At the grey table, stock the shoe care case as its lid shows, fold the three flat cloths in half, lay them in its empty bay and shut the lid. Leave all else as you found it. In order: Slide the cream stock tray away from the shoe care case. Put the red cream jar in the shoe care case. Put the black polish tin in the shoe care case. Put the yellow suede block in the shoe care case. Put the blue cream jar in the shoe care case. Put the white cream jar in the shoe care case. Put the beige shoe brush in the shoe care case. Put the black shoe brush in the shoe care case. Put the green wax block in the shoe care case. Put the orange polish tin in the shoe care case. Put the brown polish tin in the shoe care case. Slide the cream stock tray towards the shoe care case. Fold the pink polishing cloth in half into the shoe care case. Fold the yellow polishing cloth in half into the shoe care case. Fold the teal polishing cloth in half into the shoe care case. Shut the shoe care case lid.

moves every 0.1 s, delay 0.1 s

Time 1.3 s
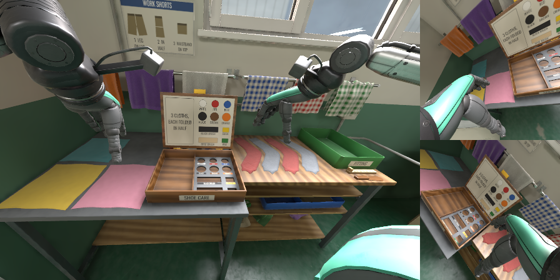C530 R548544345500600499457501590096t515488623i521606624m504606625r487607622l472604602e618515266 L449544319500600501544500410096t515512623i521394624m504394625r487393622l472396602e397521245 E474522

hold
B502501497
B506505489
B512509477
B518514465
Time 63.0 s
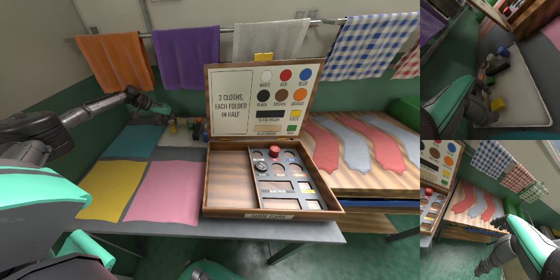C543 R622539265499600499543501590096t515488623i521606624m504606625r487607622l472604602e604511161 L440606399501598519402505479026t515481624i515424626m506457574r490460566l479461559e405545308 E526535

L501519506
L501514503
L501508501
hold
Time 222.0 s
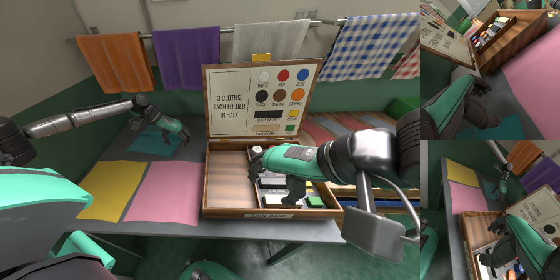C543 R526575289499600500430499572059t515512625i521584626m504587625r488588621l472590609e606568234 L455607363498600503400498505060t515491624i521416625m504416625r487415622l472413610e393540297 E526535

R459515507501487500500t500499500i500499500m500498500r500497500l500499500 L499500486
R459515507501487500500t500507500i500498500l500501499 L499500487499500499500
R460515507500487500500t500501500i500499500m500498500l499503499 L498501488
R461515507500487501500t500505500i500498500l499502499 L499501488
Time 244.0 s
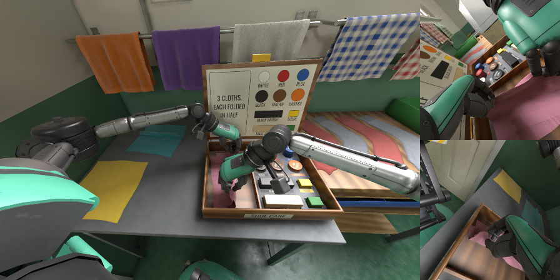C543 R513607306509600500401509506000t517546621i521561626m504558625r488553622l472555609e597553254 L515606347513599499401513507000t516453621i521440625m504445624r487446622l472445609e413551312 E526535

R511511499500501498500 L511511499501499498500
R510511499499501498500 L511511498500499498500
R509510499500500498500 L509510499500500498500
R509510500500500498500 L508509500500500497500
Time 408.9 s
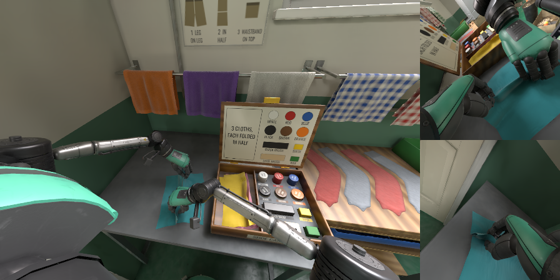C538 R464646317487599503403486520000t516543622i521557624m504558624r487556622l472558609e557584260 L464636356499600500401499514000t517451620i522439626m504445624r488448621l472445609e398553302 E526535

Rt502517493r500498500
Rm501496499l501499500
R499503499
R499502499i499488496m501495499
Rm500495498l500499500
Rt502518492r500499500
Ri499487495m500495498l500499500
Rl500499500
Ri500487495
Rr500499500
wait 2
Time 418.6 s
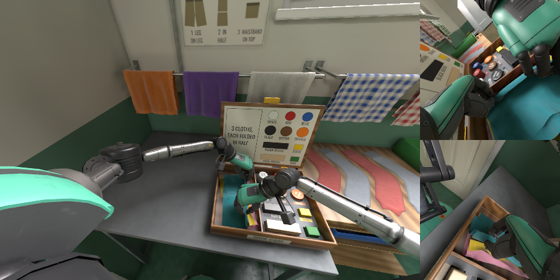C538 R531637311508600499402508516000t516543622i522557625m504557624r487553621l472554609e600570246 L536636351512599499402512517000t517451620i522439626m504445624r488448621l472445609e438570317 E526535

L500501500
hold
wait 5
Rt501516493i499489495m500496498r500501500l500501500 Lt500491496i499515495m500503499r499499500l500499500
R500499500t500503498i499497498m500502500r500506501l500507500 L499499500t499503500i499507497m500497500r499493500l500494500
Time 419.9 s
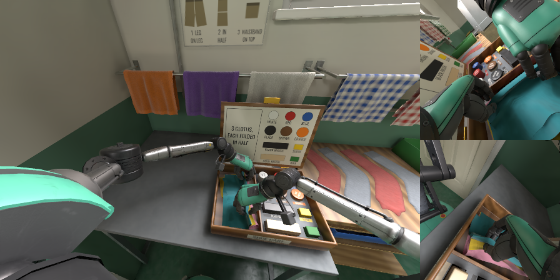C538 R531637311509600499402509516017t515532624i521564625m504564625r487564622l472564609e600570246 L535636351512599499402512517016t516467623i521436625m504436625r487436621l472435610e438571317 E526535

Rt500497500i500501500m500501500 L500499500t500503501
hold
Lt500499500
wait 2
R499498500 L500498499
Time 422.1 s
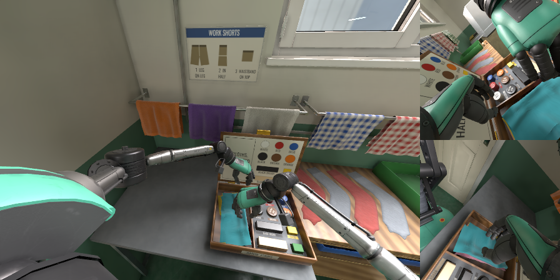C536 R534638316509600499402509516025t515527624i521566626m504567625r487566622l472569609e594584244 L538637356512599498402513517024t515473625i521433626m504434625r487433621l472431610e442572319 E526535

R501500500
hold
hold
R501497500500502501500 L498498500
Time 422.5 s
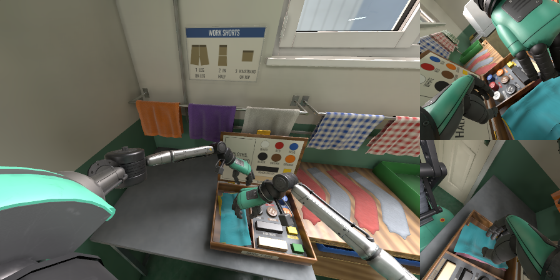C536 R534638316509600499402509516025t515527624i521566626m504567625r487566622l472569609e593584243 L538637356512599498402513517024t515473625i521433626m504434625r487433621l472431610e442572319 E526535

R502495500501505501500i500501500m500501500r500501500 L496497501500499501500t500501500i500499500m500498500r500499500l501499500
R504493500501507501500 L492497501
R505491500501508502500t500499500r500502500l500501500 L490497500500499501500t500502500i500498500m500498500r500498500l500498500
R506489501500509502500 L488497500499498500500t500502500
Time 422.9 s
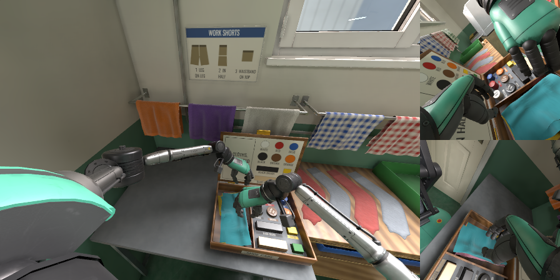C536 R535636316507600499403507523026t515527624i521567626m504567625r487567622l472569609e594584242 L535636357511599499402512516026t515474625i521433626m504432625r487432621l473430610e441571319 E526535

R506488501501509502500i500501500m500501500 L487497500500498500500t500502500i500498500m500498500r500498500l500498500
R507488502501509502500l500501500 L486497500500498501500t500502500l500498500
R507488503501509502500t500499500i500501500r500501500l500501500 L485497500t500502500i500498500m500498500r500498500l500498500
R506487504501509502500 L484497500500499501500l500498500
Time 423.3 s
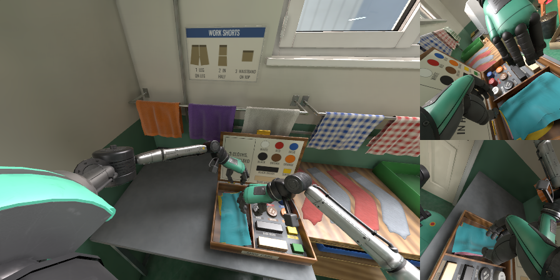C536 R538631317504600499407504536027t515526624i521568626m504568625r487568622l472570609e597584238 L530635356511599499401511513030t515476625i521431626m504430625r487430621l472428610e435570319 E526535

R506487504500509502500t500498500i500501500m500501500l500501500 L484497499500499501500t500502500i500498500m500498500r500498500l500498500
R506486504500509502500t500499500 L483496499500498501500
R507486505501510502500t500498500i500501500m500501500r501501500l500502500 L482496499t500502500i500498500m500498500r500498500l500498500
R507485505502511503500t500499500i500501500m500501500 L482497499t500502500
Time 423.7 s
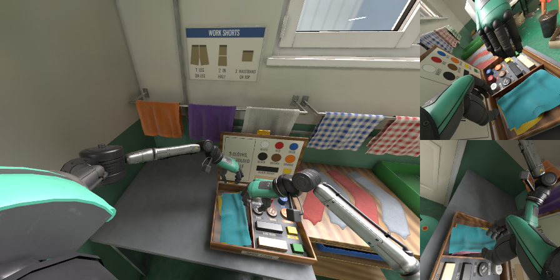C536 R540626319501600499413501549030t515525624i521569626m504569625r487569622l472571609e599583236 L523634356510600499401510511034t515478625i521429626m504428625r487428621l472426610e429568317 E526535

R507484505503513503500t500498500i500502500m500502500r500502500 L482497498499499501500t500502500i500498500m500498500r500498500l500498500
R507483506504514503500t500499500i500501500m500501500 L482497498499498501500t501502500
R508482507504515503500t500498500i500502500m500502500l500501500 L481497499500498501500t501502500i500498500m500498500r500498500l500498500
R508481509504515503500t500499500i500501500m500501500r500501500 L480497498500498500500t500503500i500498500m500498500r500497500l500497500
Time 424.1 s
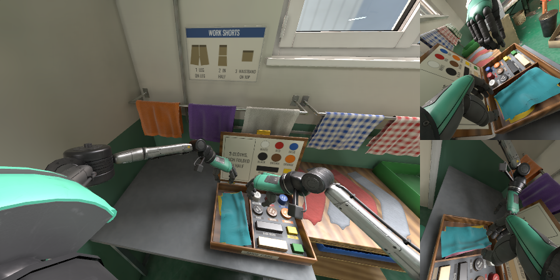C536 R543619322497600504424495565033t515523624i521570626m504571625r487571622l472573609e602583233 L515633356509600499401509509038t515480624i521426626m504426625r487426622l472424610e422566316 E526535

R509480510505515503500t500498500i500502500m500502500r500501500l500502500 L478496498500497500500i500498500
R508480511505515503500i500501500m500501500r500501500 L476497497500496500500t500504500i500496500m500497500r500497500l500496500
R508480513504515503500i500501500m500501500r500502500l500502500 L474497496500496500500t500502500i500498500m500498500l500498500
R508479514504515504500 L472496495500496500500t500504500i500496500m500496500r500496500l500496500
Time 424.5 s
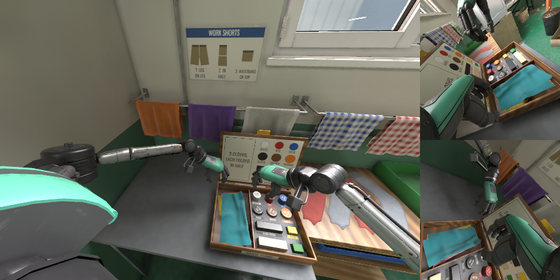C536 R547611327494599512441487580036t515521624i521572626m504572625r487572622l472574609e603582230 L505632355509600500400509504045t515483624i521423626m504423625r487423622l472420610e414563312 E526535

R508478515504515503500t500499500i500501500m500501500l500502500 L471496495500496500500t500502500i500498500m500498500r501498500l500499500
R508478516504515503500r500501500 L471496494499496500500t500505500i500495500m500495500r501495500l500495500
R508478518505516503500t500498500i500502500m500502500r500501500 L471497494499496500500t500502500i500498500m500498500r500499500l500499500
R507479518505516503500 L472497494500495500500t500506500i500495500m500495500r500495500l501496500
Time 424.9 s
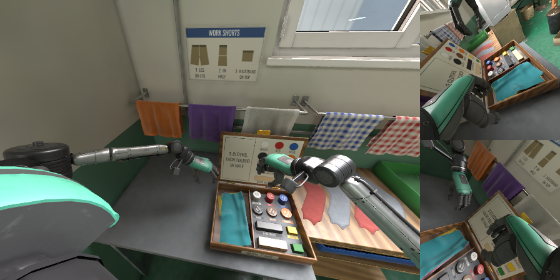C536 R551602334493598519461480590038t514521624i521573626m504573625r487574622l472576609e603582232 L493630352509600500400509498052t515487625i521419626m504419625r488419622l472416610e404558307 E526535

R507479520504515502500 L473497494500495501500t500502500i500498500m500498500r500498500l501499500
R507478524505515502500 L475496494500496501500t500506500i500495500m500495500r500494500l501497500
R507477528505515501500 L477497495500497500500t500502500i500498500m500498500r500498500l500498500
R507476533505514500500 L479497496499497500500t500505500i500496500m500495500r500496500l500498500
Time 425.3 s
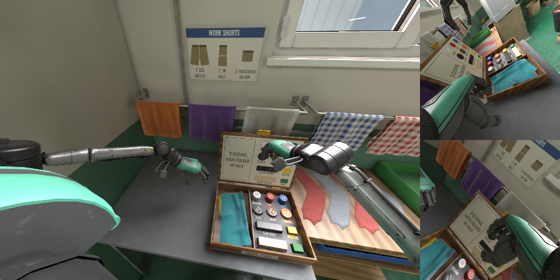C536 R554593344495596527483473595040t514519624i521575626m504575625r487575622l472576609e599583238 L482629350508600501401508492061t515491625i521415626m504415625r488414622l473413610e396552301 E526535

R507476536505514500500 L481497496499497500500t500503500m500497500l500497499
R507479536505515500500 L482498496500497500500t500504500i500496500m500496500r500496500l500496499
R506483534505514500500 L482498496500497500500
R505487531504510500500 L482498496500497500500t500503500i500497500m500497500r500497500l499496499
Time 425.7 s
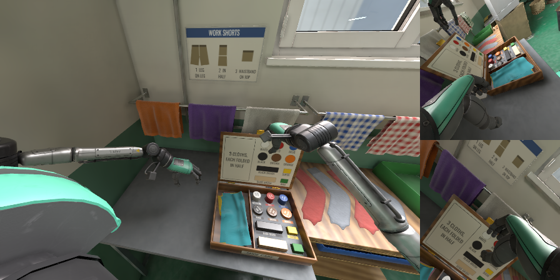C536 R557584359501594533503467594041t514519624i521575626m504575625r487575622l472576609e593580249 L474628348509600501401509487069t515495625i521411626m504411625r488411622l473410609e391547296 E526535

R505491528503506500500 L484497496500497500500t500503500i500497500m500497500r500497500l500497499
R505493525502504500500 L485497496500497500500
R504494524502503499500 L486498496500497500500t500503500i500497500m500497500r500497500l500497499
R504495523502502499500 L487498497500497500500
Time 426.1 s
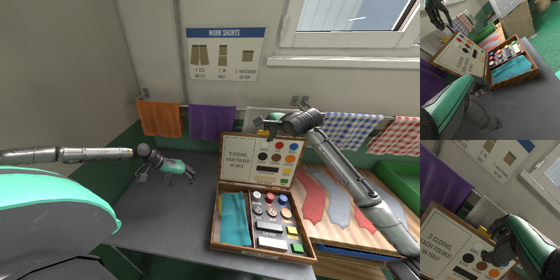C536 R559580371504593536512464593041t514519624i521575626m504575625r487575622l472576609e587576258 L467627346508600502402509483075t515498625i521408626m504408625r488408622l473407608e388542292 E526535

R503496520501502500500 L488498497500497500500i500498500m500498500r500498500l500498499
R503497515 L490499497t501501500
R502499510501501500500 L493499498499499500500
R501499505 L497499499499499500500
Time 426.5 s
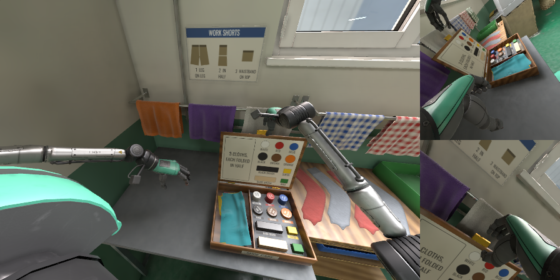C536 R561579379505593536514463592041t514519624i521575626m504575625r487575622l472576609e583571263 L462626345509600502403509479079t515500625i521406626m504406625r487405622l473406607e387538289 E526535

hold
hold
R500500500
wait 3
R501500501
R501500503
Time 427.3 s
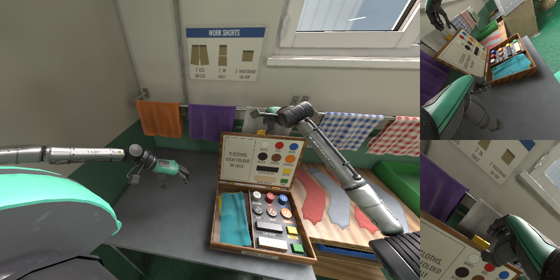C536 R561579380505593537514462592041t514519624i521575626m504575625r487575622l472576609e582571264 L462626345508600501403509479079t515500625i521406626m504406625r487405622l473407608e386537289 E526535

R500500505
R500501505
R500501505
R500501505
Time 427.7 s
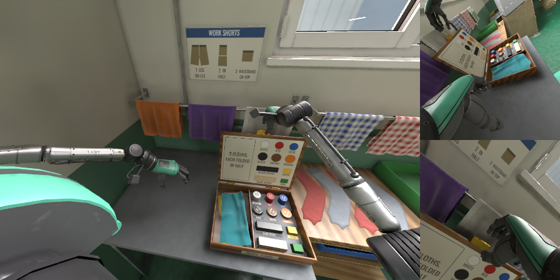C536 R561579382505593537514462592041t514519624i521575626m504575625r487575622l472576609e581570265 L462626345508600501403509479079t515500625i521406626m504406625r487405622l473407608e386537289 E526535

R501502505
R501503505
R501504504
R500504503
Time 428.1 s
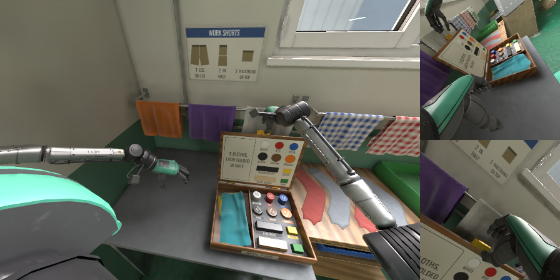C536 R561580384505593537514462592041t514519624i521575626m504575625r487575622l472576609e580569266 L462626345508600501403509479079t515500625i521406626m504406625r487405622l473407608e386537289 E526535

R500505502
R500505501
R500505501e502499499
R500505501
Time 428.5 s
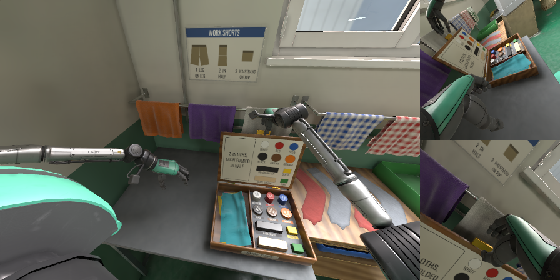C536 R561582385505593537514462592041t514519624i521575626m504575625r487575622l472576609e579569266 L462626345508600501403509479079t515500625i521406626m504406625r487405622l473407608e386537289 E526535

R501505500
R501506500
R500506500
R500506500
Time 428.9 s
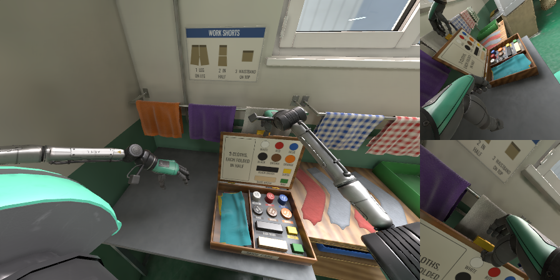C536 R561585385505593537514462592041t514519624i521575626m504575625r487575622l472576609e579569266 L462626345508600501403509479079t515500625i521406626m504406625r487405622l473407608e386537289 E526535

R500506500
R500505500
R500505500
R500506500
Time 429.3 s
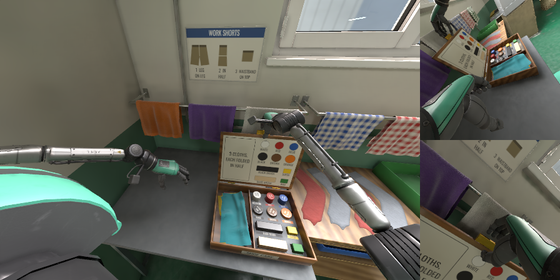C536 R561587385505593537514462592041t514519624i521575626m504575625r487575622l472576609e579570265 L462626345508600501403509479079t515500625i521406626m504406625r487405622l473407608e386537289 E526535

R500506500
R500505500
R500505499
R500506499
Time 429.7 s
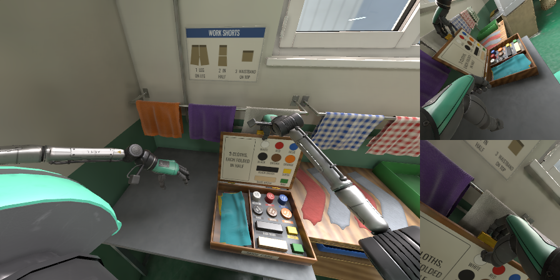C536 R561590385505593537514462592041t514519624i521575626m504575625r487575622l472576609e579571265 L462626345508600501403509479079t515500625i521406626m504406625r487405622l473407608e386537289 E526535

R500505499
R500503499
R500502499
hold
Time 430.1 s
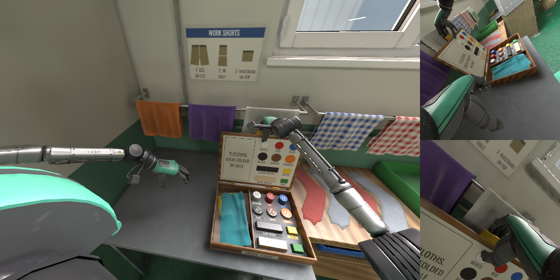C536 R561592385505593537514462592041t514519624i521575626m504575625r487575622l472576609e579572264 L462626345508600501403509479079t515500625i521406626m504406625r487405622l473407608e386537289 E526535

hold
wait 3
R500500498t501501500i500499500m500499500r500499500
R500499496t501502500i500497500m500497500r500498500l501498500
R499499494500500499500t501507499i500496499m500498499
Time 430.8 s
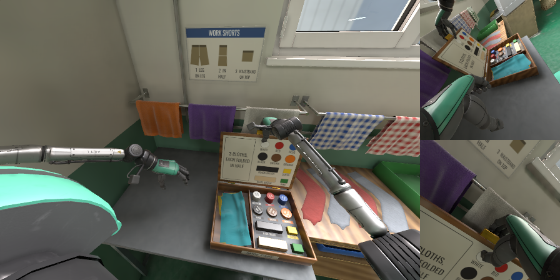C536 R561592385505593537514462592040t515519624i521575626m504575625r487575622l472576609e579573264 L462626345508600501403509479079t515500625i521406626m504406625r487405622l473407608e386537289 E526535

R499499493t500502500i500497500m500498500r500498500
R499499493501499500500t500504500i500497500r500498500l500498500
R499498492t501510498i500493499m500497500l500494500
R499499492501500500500t502520494i500488497m500494498r500497499
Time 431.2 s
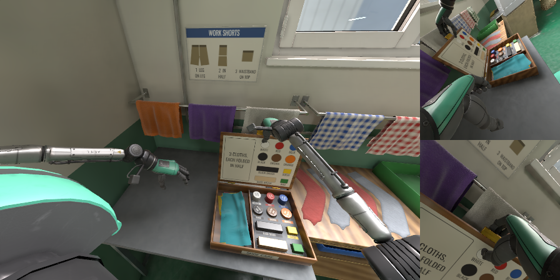C536 R561592382506592538513462591034t515523624i521572626m504572625r487573622l473574609e580574262 L462626345508600501403509479079t515500625i521406626m504406625r487405622l473407608e386537289 E526535

R499499492t500497501i500499500m500499500r500499500l500500499
R499499492501500500500t499491502i500504501l500503500
R499499492i500507501
R499499494
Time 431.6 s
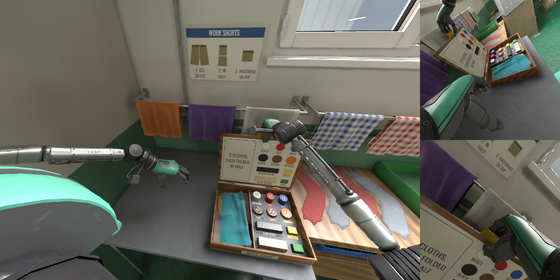C536 R560592379506592539513460591026t516529624i521569625m504569625r487571622l473572609e582577260 L462626345508600501403509479079t515500625i521406626m504406625r487405622l473407608e386537289 E526535

R499499496501500499500i500502500
Ri500500501
R500499498500500500500i500499500
R500499499i500498500
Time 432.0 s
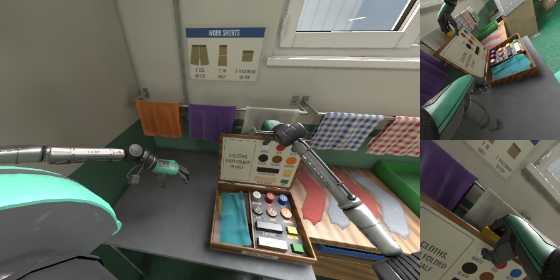C536 R560592377507591540513459590033t515524624i521573626m504571625r487572622l473573609e583578258 L462626345508600501403509479079t515500625i521406626m504406625r487405622l473407608e386537289 E526535

Rr501499499
Ri500498500r501498499
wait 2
Rr500499500
hold
R499499499
Ri500499499
R500499499r499499500
hold
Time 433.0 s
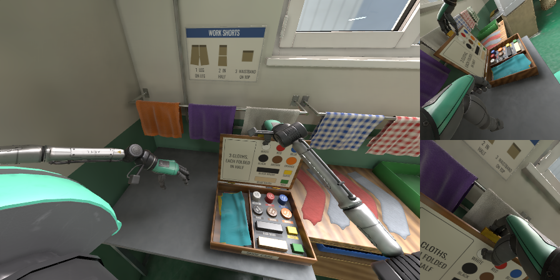C536 R560591377506592540513460591032t515524624i521570625m504571625r487571622l473573609e583578258 L462626345508600501403509479079t515500625i521406626m504406625r487405622l473407608e386537289 E526535

hold
R500499497501500500500
R499499493
R498499487502500500500i500500501
R498499482503500500500
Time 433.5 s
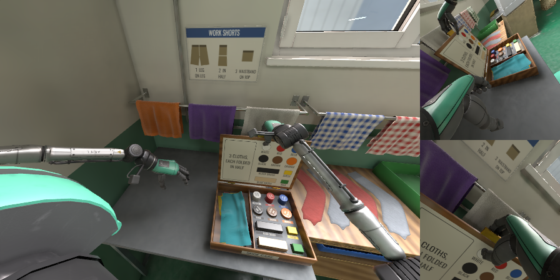C536 R560591375506591541513459590032t515524624i521570625m504571625r487571622l473573609e583579257 L462626345508600501403509479079t515500625i521406626m504406625r487405622l473407608e386537289 E526535

R497500477504500500500i500500501r501499500
R496501474504500500500e511512479
R496503471504500499500
R496503469504500499500i500500499
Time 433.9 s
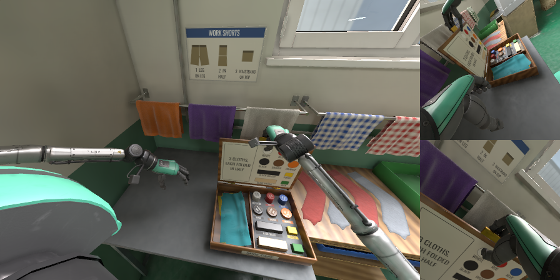C536 R558591366506588546513453588032t515524624i521570626m504571625r488571622l473573609e587584250 L462626345509600501403509479079t515500625i521406626m504406625r487405622l473407608e386537289 E526535

R496505469504500500500
R495506470504500500500r500499499
R495507471504500499500
R496508472504500499500
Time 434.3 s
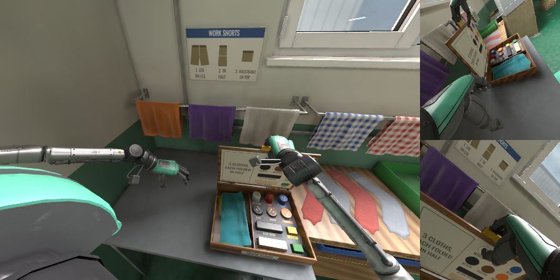C536 R556593353507585552513448584032t515524624i521570625m504571625r488570621l473573609e590590238 L462626345509600501403509479079t515500625i521406626m504406625r487405622l473407608e386537289 E526535

R496510472504500499500e506509472
R496511472504500500500e506508471
R496512473505500500500r500501501
R497512473505499501500
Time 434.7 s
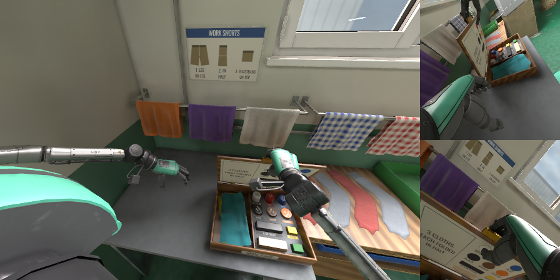C536 R554597341508582557512442581032t515524624i521570625m504571625r488570621l473573609e593594226 L462626345509600501403509479079t515500625i521406626m504406625r487405622l473407608e386537289 E526535

R497514474505498502500
R497515474505498502500
R497517475504497502500
R497518476504496503500
